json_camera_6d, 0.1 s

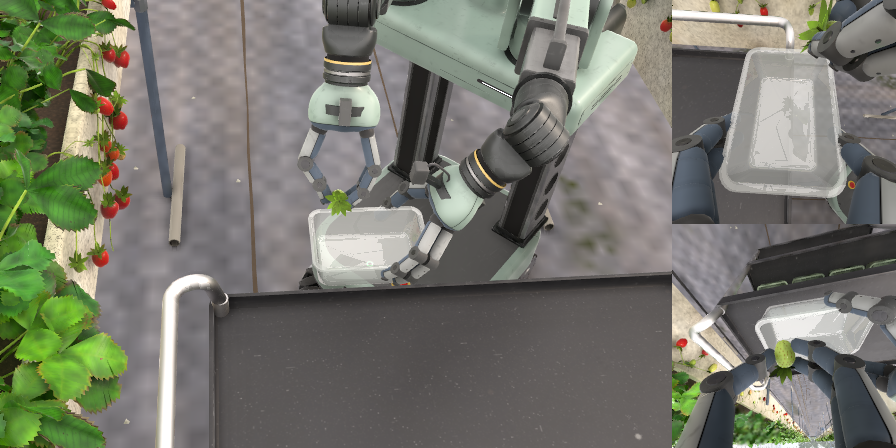R 4 -41 1019, -6 93 35, 100 6 3, 14, tips 0 -16 145, 12 15 146, -12 16 147. L 74 25 1048, -68 54 49, -11 -74 66, 94, tips 0 57 146, 12 -55 147, -12 -53 147. Camera 1786, 6 -67 -74
{"right": {"position": [0.004, -0.041, 1.019], "rotation": [-0.004, -0.353, 0.936, 0.998, 0.059, 0.026], "gripper": 0.014, "thumb": [0.000, -0.016, 0.145], "index": [0.012, 0.015, 0.146], "middle": [-0.012, 0.016, 0.147]}, "left": {"position": [0.074, 0.025, 1.048], "rotation": [-0.721, -0.396, -0.569, -0.114, -0.741, 0.662], "gripper": 0.094, "thumb": [0.000, 0.057, 0.146], "index": [0.012, -0.055, 0.147], "middle": [-0.012, -0.053, 0.147]}}

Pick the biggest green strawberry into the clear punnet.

{"right": {"position": [0.019, -0.001, 1.024], "rotation": [-0.120, -0.338, 0.934, 0.993, -0.036, 0.114], "gripper": 0.000, "thumb": [0.000, -0.009, 0.143], "index": [0.012, 0.009, 0.145], "middle": [-0.012, 0.010, 0.145]}, "left": {"position": [0.073, 0.025, 1.048], "rotation": [-0.721, -0.396, -0.569, -0.114, -0.741, 0.662], "gripper": 0.079, "thumb": [0.000, 0.054, 0.146], "index": [0.012, -0.052, 0.147], "middle": [-0.012, -0.050, 0.147]}}
